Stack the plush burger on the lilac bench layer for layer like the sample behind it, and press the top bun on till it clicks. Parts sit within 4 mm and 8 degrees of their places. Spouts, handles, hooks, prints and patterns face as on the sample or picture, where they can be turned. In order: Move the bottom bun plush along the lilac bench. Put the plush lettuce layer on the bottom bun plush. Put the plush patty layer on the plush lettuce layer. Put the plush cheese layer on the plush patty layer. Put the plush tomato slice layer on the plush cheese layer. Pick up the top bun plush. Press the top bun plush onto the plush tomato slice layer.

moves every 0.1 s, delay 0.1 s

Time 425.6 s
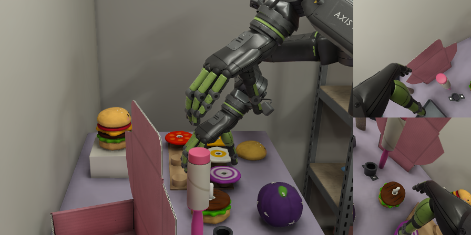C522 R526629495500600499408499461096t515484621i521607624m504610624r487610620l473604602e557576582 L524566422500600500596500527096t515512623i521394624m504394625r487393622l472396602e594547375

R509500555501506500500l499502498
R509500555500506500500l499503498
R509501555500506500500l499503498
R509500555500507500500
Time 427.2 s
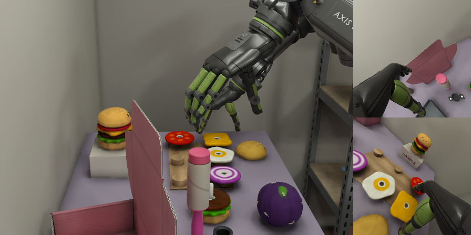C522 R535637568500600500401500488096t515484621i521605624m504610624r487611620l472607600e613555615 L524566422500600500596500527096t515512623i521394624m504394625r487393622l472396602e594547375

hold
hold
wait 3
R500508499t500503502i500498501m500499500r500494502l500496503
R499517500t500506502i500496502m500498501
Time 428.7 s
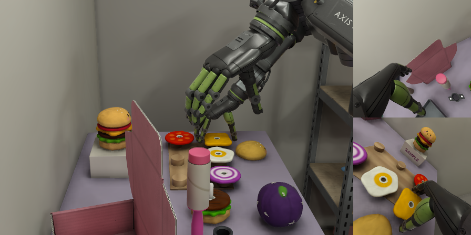C522 R534645568500600500401500488096t515490624i521602626m504604625r487604622l472602604e609557614 L524566422500600500596500527096t515512623i521394624m504394625r487393622l472396602e594547375

Rm500495500r500496500l500495502
Rt500499500i501506498m500495500r500496500l500495502
Ri501507498m500495500r500495500l500495502
Rm500495500r500495500l500494501
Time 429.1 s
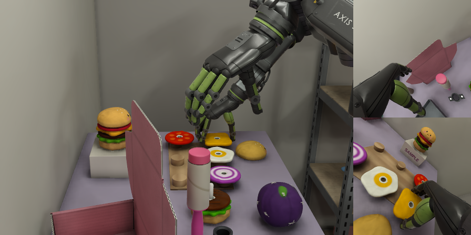C522 R534644568500600500401500488087t515495625i521598627m504597625r487598622l473591608e609557614 L524566423500600500596500527096t515512623i521394624m504394625r487393622l472396602e594547375

Rm500495500r500495500l500496500
Rm500495500r500495500l499498500
Rm500499500r500495500l499501499
Rt500507501i500499500r500501500l499511496
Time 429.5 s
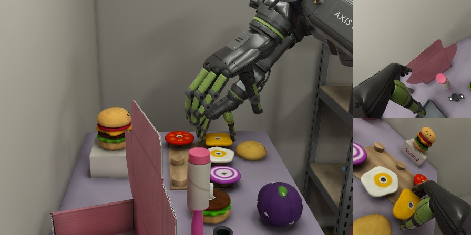C522 R534644568500600500401500488088t515494624i521601626m504592625r487592622l473583611e609557614 L524566423500600500596500527096t515512623i521394624m504394625r487393622l472396602e594547375

Rt500515502i500496501m500498500
Rt500519502i500494502m500495500r500501500
R501497499t499515502m500493500r500496500
R501489496500499500500t499514501m500492500
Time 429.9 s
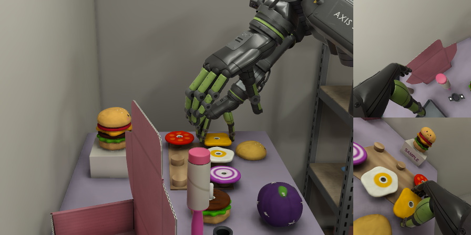C522 R534644568500600500401500488082t516499625i521597627m504595625r487594622l473590609e609557614 L524566423500600500596500527096t515512623i521394624m504394625r487393622l472396602e594547375

R501479491500497500500i500496501r501495500
R499472477500493500500i500497501
R497471463500488500500
R495476453500485500500
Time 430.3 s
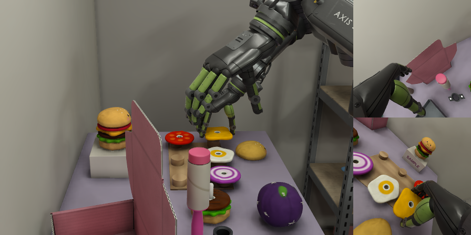C522 R534636561500600500402500481082t516499625i521596627m504594625r487593621l473591609e610556614 L524565423500600500596500527096t515512623i521394624m504394625r487393622l472396602e594547375

R494482449500483500500
R494487446500483500500
R495490445500483501500
R495492445500482501500
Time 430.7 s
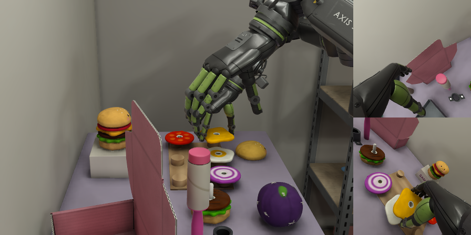C522 R531629539500600500410500457082t516498625i521596627m504594625r488593621l473591608e598561612 L524566422500600500596500527096t515512623i521394624m504394625r487393622l472396602e594547375

R495492445500482500500
R495492445499483500500e456514477
R495492445499483500500e456510473
R495493446500482501500t497514501
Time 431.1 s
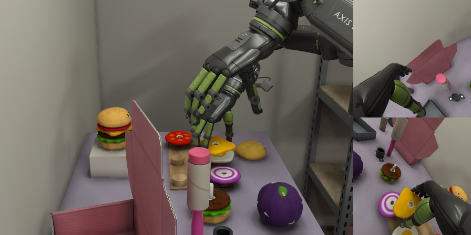C522 R529626516500600500424500435082t516499625i521596627m504594625r488593621l473591608e580568604 L524566422500600500596500527096t515512623i521394624m504394625r487393622l472396602e594547375

R495493446500482501500
R495494445500483500500
R495495446500483500500
R495498452499485500500
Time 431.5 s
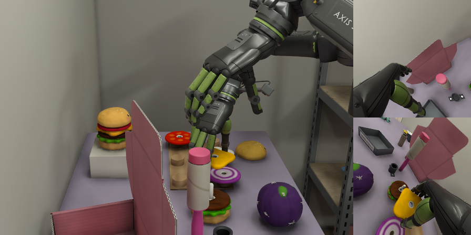C522 R527624492500600500444500417082t515498625i521596627m504594625r488593621l473591608e562572589 L524566422500600500596500527096t515512623i521394624m504394625r487393622l472396602e594547375

R496500460499487501500
R499504473500491501500
R500506485500495500500t500514501i500498500
R500504494
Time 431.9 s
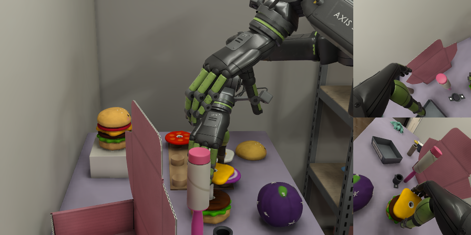C522 R525625477500600500459500409082t514498625i521596627m504594625r488593621l473591608e552574575 L524566422500600500596500527096t515512623i521394624m504394625r487393622l472396602e594547375

R500501498
Rt500515502i500499500m501494500r500498500
hold
hold
R500505500
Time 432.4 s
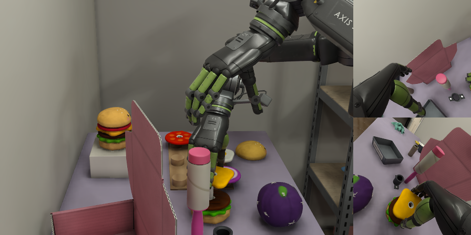C522 R525626476500600500460500409082t515497625i521595627m504593625r487592621l473592608e551575573 L524566422500600500596500527096t515512623i521394624m504394625r487393622l472396602e594547375

R499513500
R499519500
R500520500
R501521501
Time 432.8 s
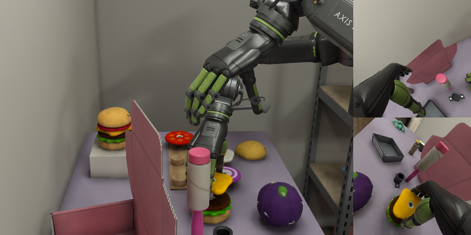C522 R524631476500600500459500409082t515497625i521595627m504593626r487592621l473592608e551578573 L524566422500600500596500527096t515512623i521394624m504394625r487393622l472396602e594547375

R502519501
R502511500
R501503500
hold
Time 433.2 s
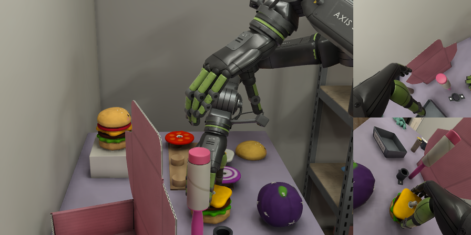C522 R525639476500600500459500409082t515497625i521595627m504593626r487592621l473592608e552581572 L524566422500600500596500527096t515512623i521394624m504394625r487393622l472396602e594547375

hold
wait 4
Rt501516501i499500500
hold
hold
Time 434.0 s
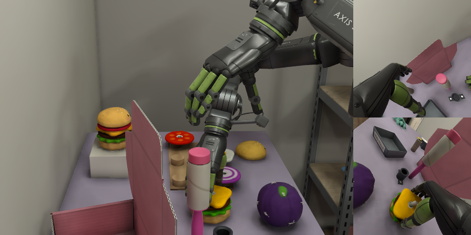C522 R524639476500600500459500409082t515498625i521595627m504593626r487593621l473592608e552581572 L524566422500600500596500527096t515512623i521394624m504394625r487393622l472396602e594547375

R501500500t500507501i500499500m500496500r500498500l500501500
Rt499499500m500499500r500499500l500499500
Rt499497500i500502500m500502500r500502500l500502499
R501498500t499497500i500505499m500504500r500505500l500504498
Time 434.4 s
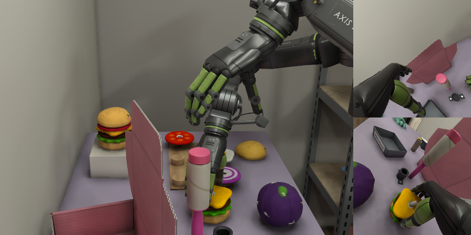C522 R524639476500600500459500409083t516497625i521595627m504593626r487593621l473592608e552581572 L524566422500600500596500527096t515512623i521394624m504394625r487393622l472396602e594547375

R501489501t500493498i500515494m500516498r500513500l499513494
R500479504500501500500t500490497m500515498r500513498l500511494
R497475518500505500500t500492497i500507497m500510498r500512498l500508496
R495478533500509500500t500495498i501505498l500504497e513484527
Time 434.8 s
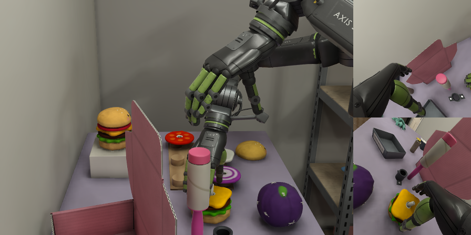C522 R524635477500600500459500409096t515489623i521605624m504607624r487605621l472604603e552579573 L524566422500600500596500527096t515512623i521394624m504394625r487393622l472396602e594547375

R493485545500513500500e520486533
R493492549500514500500e524489534
R492497551500515500500i500504498l499504498
R491499551500515500500
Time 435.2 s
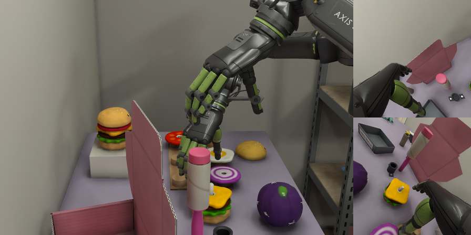C522 R521629494500600500444500417096t515484621i521607624m504610623r487611620l473605602e560574587 L524566422500600500596500527096t515512623i521394624m504394625r487393622l472396602e594547375

R492500550500515500500l499504498
R492500550501514500500l500501499
R492501550501514500500
R491501550500515500500
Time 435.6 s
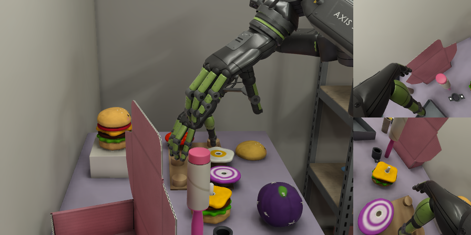C522 R516629516500600500427500432096t515484621i521606624m504610623r487611620l472608600e573570599 L524566423500600500596500527096t515512623i521394624m504394625r487393622l472396602e594547375

R491500550500515500500l499502499
R492500550500515500500l499502499
R492500550501515500500l499502498
R492501550501515500500
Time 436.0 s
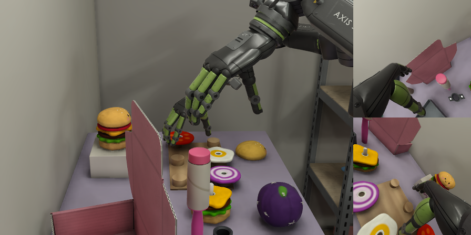C522 R512629538500600499414500450096t515484621i521606624m504610623r487611620l472607600e584567606 L524566423500600500596500527096t515512623i521394624m504394625r487393622l472396602e594547375

R492503550500514500500
R492505548500514500500
R493508542501512500500l500502499
R495510533501510501500
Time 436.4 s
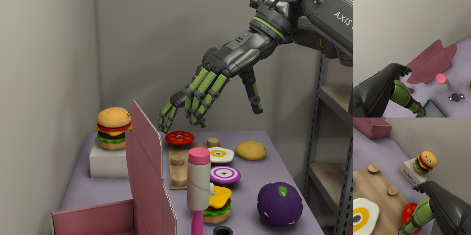C522 R507631560500600499405500470096t515484621i521606624m504610623r487611620l473605602e592564610 L524566423500600500596500527096t515512623i521394624m504394625r487393622l472396602e594547375

R497510521500506501500l499502498
R499509510500503500500l499502498
R500505503
Rl500502499
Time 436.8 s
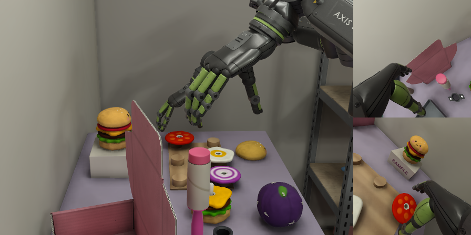C522 R505636570500600500402500479096t515484621i521606624m504610623r487611620l472605601e593563611 L524566423500600500596500527096t515512623i521394624m504394625r487393622l472396602e594547375

hold
Rl500502498
Rl499502498
hold
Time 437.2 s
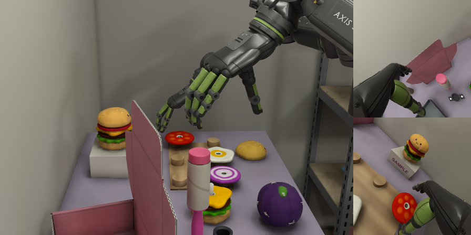C522 R505637570500600500402500480096t515484621i521606624m504610623r487611620l472607601e593563611 L524566422500600500596500527096t515512623i521394624m504394625r487393622l472396602e594547375

Rl499502499
hold
Rl500502498
Rl500502499
Rl500501499
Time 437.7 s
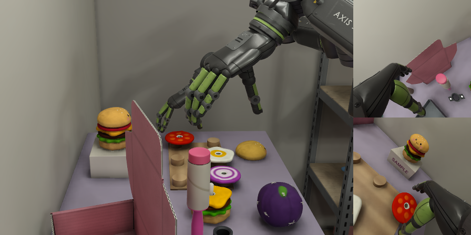C522 R505637570500600500402500479096t515484621i521606624m504610623r487611620l472606601e593563611 L524566423500600500596500527096t515512623i521394624m504394625r487393622l472396602e594547375

hold
hold
R501508499
R500516499l499502499
R500518499
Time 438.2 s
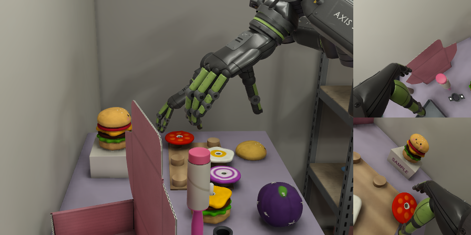C522 R505638570500600500402500480096t515484621i521606624m504610623r487611620l473605602e593564610 L524566423500600500596500527096t515512623i521394624m504394625r487393622l472396602e594547375

R500514499l499502498
R501507499l500502498
hold
Rl500502499
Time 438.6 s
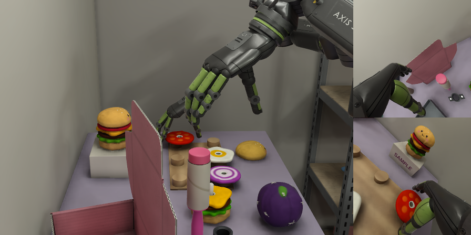C522 R505645570500600500402500479096t515484621i521606624m504610623r487611620l472605602e591566610 L524566423500600500596500527096t515512623i521394624m504394625r487393622l472396602e594547375

hold
Rt500505502i500494502m500495502r500494502l499496503
Rt500506503
Ri500495501m500495501r500495501
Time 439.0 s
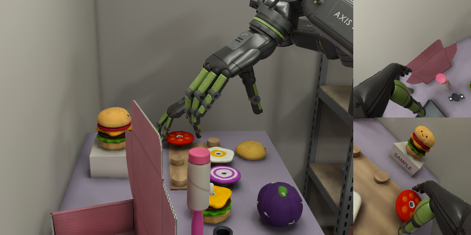C522 R505645570500600500402500480096t515486622i521602625m504607624r487608621l472604603e591566610 L524566422500600500596500527096t515512623i521394624m504394625r487393622l472396602e594547375

Rt500504501m500496500r500494500l500499500
Rt500502500i500505498m500495500r500495500
Rt500502501m500494500r500494500l500501499
Rm500494500r500494500l500506497
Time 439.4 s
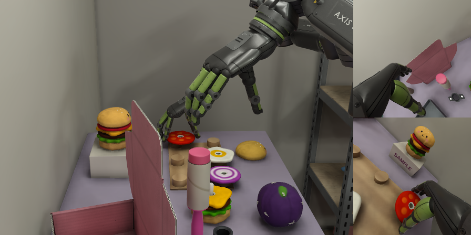C522 R505644570500600500402500480096t515488623i521599626m504601625r487601621l472601604e591566610 L524566422500600500596500527096t515512623i521394624m504394625r487393622l472396602e594547375

Rm500494500r500494500
Rm500494500r500494500
Rt500505501i500502499m500499500r500500501l500499501
Rt500513503i500499500m500499500r500502500
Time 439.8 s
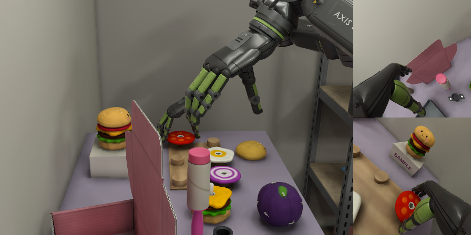C522 R505645570500600500402500480095t515488623i521600626m504596625r487593621l472607601e591566610 L524566423500600500596500527096t515512623i521394624m504394625r487393622l472396602e594547375

Rt500519504i500496501m500497501r500502500l500498501
R501497499t500519503i500495501m500494500
R502488496t500518503i500493501m500492500r500498500
R503478490500499500500l500502499
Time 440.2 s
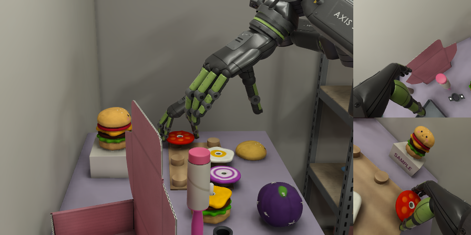C522 R505644570500600500402500480091t515493624i521599626m504598625r487595622l472604602e591566610 L524566423500600500596500527096t515512623i521394624m504394625r487393622l472396602e594547375

R506471476500497500500r500499500
R509471462500494500500
R510475451500492500500l500498501
R511482446500491500500
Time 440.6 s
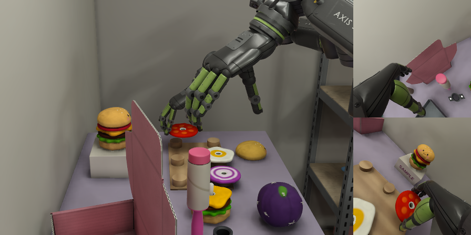C522 R508633558500600500404500474091t515492624i521598626m504597625r487594622l472606601e591564610 L524565423500600500596500527096t515512623i521394624m504394625r487393622l472396602e594547375

R512488445500491500500e478506490
R512491445500492500500l500502499e475505488
R512492444500491500500
R512493444500491500500
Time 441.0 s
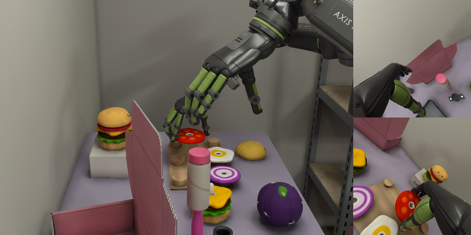C522 R513628535500600500408500461091t515492624i521598626m504597625r487594622l471606601e583567606 L524566422500600500596500527096t515512623i521394624m504394625r487393622l472396602e594547375

R512493444500491500500l500498501
R512492444500491500500
R513492444499491500500
R512493444499491500500m501493500l500502499
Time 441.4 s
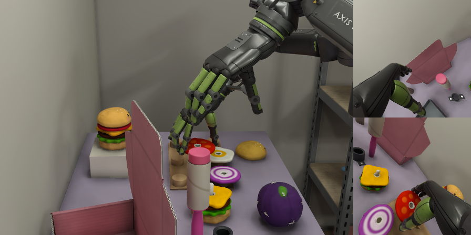C522 R518625511500600500414500449091t515492624i521598626m504597625r487594622l472604602e570571597 L524566422500600500596500527096t515512623i521394624m504394625r487393622l472396602e594547375

R512494444500491500500e467506464
R512495445500491500500e468504459
R511498450500492500500i499494501l501498501
R510501458500494500500
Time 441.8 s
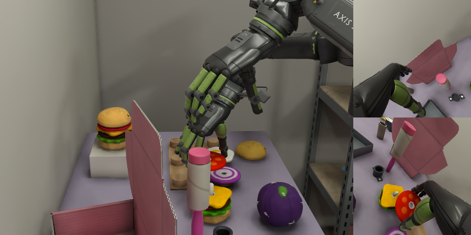C522 R523623487500600500421500438091t515492624i521598626m504597625r487594622l471606601e556574581 L524566422500600500596500527096t515512623i521394624m504394625r487393622l472396602e594547375

R507504471500496501500
R505506484499497501500l500501499
R503504494
R501501498
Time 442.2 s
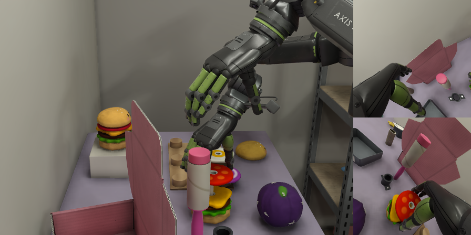C522 R525626476500600500425499434091t515492624i521598626m504597625r487594622l472605602e550577570 L524566422500600500596500527096t515512623i521394624m504394625r487393622l472396602e594547375

hold
hold
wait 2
R501499501
R501499502
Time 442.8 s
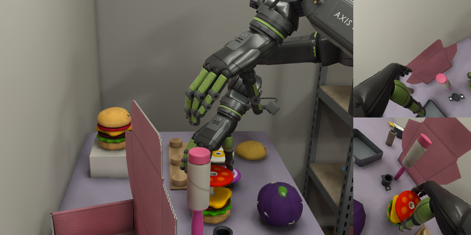C522 R525626476500600499425499434091t515492624i521598626m504597625r487594622l472605601e550577570 L524566422500600500596500527096t515512623i521394624m504394625r487393622l472396602e594547375

hold
hold
R502499500501500500500
hold
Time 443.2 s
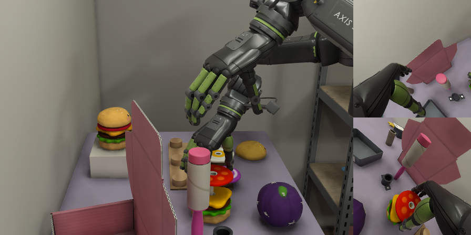C522 R525626476500600499425499434091t515492624i521598626m504597625r487594622l472605601e550577571 L524566422500600500596500527096t515512623i521394624m504394625r487393622l472396602e594547375

R501500499
R499504499
R498509498
R498513498
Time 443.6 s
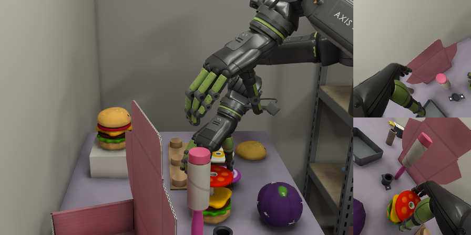C522 R525627476500600500425500434091t515492624i521598626m504597625r487594622l472605601e550577570 L524566422500600500596500527096t515512623i521394624m504394625r487393622l472396602e594547375

R500516499
R501516500
R501515501
R501509500
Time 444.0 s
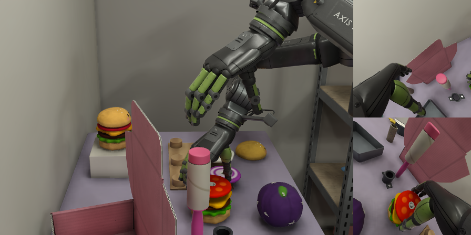C522 R524634476500600500425500434091t515492624i521598626m504597625r487594622l472605601e551581569 L524566422500600500596500527096t515512623i521394624m504394625r487393622l472396602e594547375

hold
hold
hold
Rt500508502i500497501m500496500
R501499500t500499500i500501500m500499500
